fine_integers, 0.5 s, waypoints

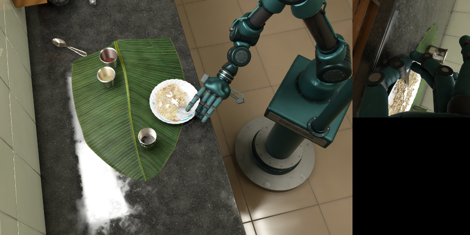R 345 431 935, 9 88 -48, 0 48 88, 0, tips 0 -9 143, 35 77 146, 12 5 146, -12 5 146, -35 78 145. Camera 123 1014 2195, 21 -37 -90, -85 -52 2
34501,43102,93490,729,26351,15670,0,0,-860,14282,3455,7725,14552,1152,499,14564,-1152,520,14560,-3454,7794,14495

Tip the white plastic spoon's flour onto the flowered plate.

34495,43106,93487,730,26354,15668,0,0,-965,14285,3454,7722,14555,1151,598,14566,-1151,599,14537,-3454,7797,14492
